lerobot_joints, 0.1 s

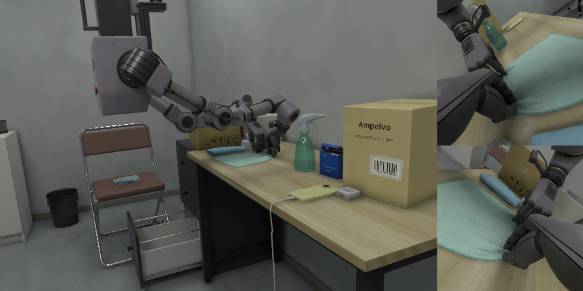R joints 51 -13 48 29 -95 -78, 616 -39 766, -3 0 -100, -4 100 0, 3, tips 15 35 124, 21 53 126, 5 54 125, -11 54 122, -30 55 109. L joints 41 -10 67 28 -98 -67, 602 79 766, -3 0 -100, -17 98 0, 3, tips 15 -37 124, 21 -56 125, 5 -55 125, -11 -51 122, -29 -53 109. Torso joints 337. Base. Camera -151 -1296 1108, 37 91 -19, 92 -39 -6
{"right_j1.pos": 51.3, "right_j2.pos": -13.0, "right_j3.pos": 48.0, "right_j4.pos": 28.8, "right_j5.pos": -95.4, "right_j6.pos": -77.5, "right_grip.pos": 4, "right_thumb_x.pos": 14.9, "right_thumb_y.pos": 35.2, "right_thumb_z.pos": 124.4, "right_index_x.pos": 21.0, "right_index_y.pos": 53.4, "right_index_z.pos": 125.6, "right_middle_x.pos": 5.0, "right_middle_y.pos": 53.9, "right_middle_z.pos": 125.3, "right_ring_x.pos": -11.4, "right_ring_y.pos": 54.3, "right_ring_z.pos": 121.7, "right_little_x.pos": -29.7, "right_little_y.pos": 54.7, "right_little_z.pos": 109.5, "left_j1.pos": 41.4, "left_j2.pos": -10.2, "left_j3.pos": 66.8, "left_j4.pos": 28.3, "left_j5.pos": -97.8, "left_j6.pos": -66.7, "left_grip.pos": 3, "left_thumb_x.pos": 14.5, "left_thumb_y.pos": -37.4, "left_thumb_z.pos": 124.2, "left_index_x.pos": 21.2, "left_index_y.pos": -55.9, "left_index_z.pos": 125.0, "left_middle_x.pos": 5.0, "left_middle_y.pos": -55.2, "left_middle_z.pos": 124.6, "left_ring_x.pos": -11.1, "left_ring_y.pos": -51.2, "left_ring_z.pos": 122.2, "left_little_x.pos": -29.2, "left_little_y.pos": -52.6, "left_little_z.pos": 109.4, "t1.pos": 337.3, "forward.pos": 0.0, "left.pos": 0.0, "turn_left.pos": 0.0}

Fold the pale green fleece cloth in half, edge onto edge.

{"right_j1.pos": 50.9, "right_j2.pos": -13.1, "right_j3.pos": 48.2, "right_j4.pos": 28.8, "right_j5.pos": -95.4, "right_j6.pos": -77.4, "right_grip.pos": 0, "right_thumb_x.pos": 14.9, "right_thumb_y.pos": 38.2, "right_thumb_z.pos": 124.5, "right_index_x.pos": 20.0, "right_index_y.pos": 47.4, "right_index_z.pos": 124.7, "right_middle_x.pos": 5.0, "right_middle_y.pos": 49.0, "right_middle_z.pos": 125.4, "right_ring_x.pos": -11.4, "right_ring_y.pos": 49.3, "right_ring_z.pos": 121.7, "right_little_x.pos": -28.7, "right_little_y.pos": 48.7, "right_little_z.pos": 109.5, "left_j1.pos": 41.0, "left_j2.pos": -10.3, "left_j3.pos": 66.9, "left_j4.pos": 28.3, "left_j5.pos": -97.7, "left_j6.pos": -66.6, "left_grip.pos": 0, "left_thumb_x.pos": 14.6, "left_thumb_y.pos": -40.8, "left_thumb_z.pos": 124.3, "left_index_x.pos": 21.2, "left_index_y.pos": -51.9, "left_index_z.pos": 125.0, "left_middle_x.pos": 5.0, "left_middle_y.pos": -51.2, "left_middle_z.pos": 125.1, "left_ring_x.pos": -10.8, "left_ring_y.pos": -47.4, "left_ring_z.pos": 121.6, "left_little_x.pos": -28.6, "left_little_y.pos": -49.1, "left_little_z.pos": 109.4, "t1.pos": 336.9, "forward.pos": -0.1, "left.pos": -0.1, "turn_left.pos": 0.0}
